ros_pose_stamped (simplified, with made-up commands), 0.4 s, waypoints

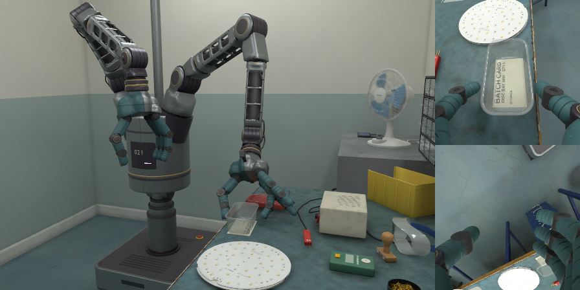R 620 301 988, 3 6 -100, -82 57 0, 112, tips 0 -72 232, 37 68 235, 0 68 235, -37 68 235. L 571 677 800, 74 13 -66, 7 -99 -12, 111, tips 0 71 232, 37 -161 210, 0 -68 235, -37 -164 207. Camera 1698 1012 1257, -92 -35 -18, -36 93 -1
right_pose: {position: {x: 0.6200, y: 0.3009, z: 0.9880}, orientation: {x: -0.463, y: 0.885, z: 0.016, w: 0.028}}
right_gripper: {position: 0.1120}
right_thumb: {thumb_x: 0.0000, thumb_y: -0.0719, thumb_z: 0.2320}
right_index: {index_x: 0.0368, index_y: 0.0684, index_z: 0.2346}
right_middle: {middle_x: 0.0000, middle_y: 0.0684, middle_z: 0.2346}
right_ring: {ring_x: -0.0368, ring_y: 0.0684, ring_z: 0.2348}
left_pose: {position: {x: 0.5713, y: 0.6770, z: 0.8004}, orientation: {x: -0.911, y: -0.008, z: -0.407, w: 0.068}}
left_gripper: {position: 0.1106}
left_thumb: {thumb_x: 0.0000, thumb_y: 0.0705, thumb_z: 0.2321}
left_index: {index_x: 0.0368, index_y: -0.1607, index_z: 0.2099}
left_middle: {middle_x: 0.0000, middle_y: -0.0684, middle_z: 0.2346}
left_ring: {ring_x: -0.0368, ring_y: -0.1641, ring_z: 0.2068}

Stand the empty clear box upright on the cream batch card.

right_pose: {position: {x: 0.6198, y: 0.3007, z: 0.9883}, orientation: {x: -0.463, y: 0.886, z: 0.016, w: 0.029}}
right_middle: {middle_x: 0.0000, middle_y: 0.0690, middle_z: 0.2346}
right_ring: {ring_x: -0.0369, ring_y: 0.0690, ring_z: 0.2348}
left_pose: {position: {x: 0.5320, y: 0.6740, z: 0.8460}, orientation: {x: -0.911, y: -0.007, z: -0.407, w: 0.068}}
left_gripper: {position: 0.1146}
left_thumb: {thumb_x: 0.0000, thumb_y: 0.0727, thumb_z: 0.2320}
left_index: {index_x: 0.0369, index_y: -0.1646, index_z: 0.2060}
left_middle: {middle_x: 0.0000, middle_y: -0.0707, middle_z: 0.2346}
left_ring: {ring_x: -0.0369, ring_y: -0.1658, ring_z: 0.2048}
